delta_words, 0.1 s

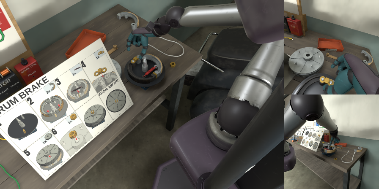R -33 738 726, -29 91 -30, -72 -1 70, 34, tips 15 13 124, 15 81 126, 6 43 74, -10 40 66, -22 39 60. Base. Camera 843, 0 82 57, 100 0 0

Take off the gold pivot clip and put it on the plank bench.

R right 2 down 5 near 1 ccw 1 close 5t500505500i500495500m500500500r500500499l500500500 B500500500
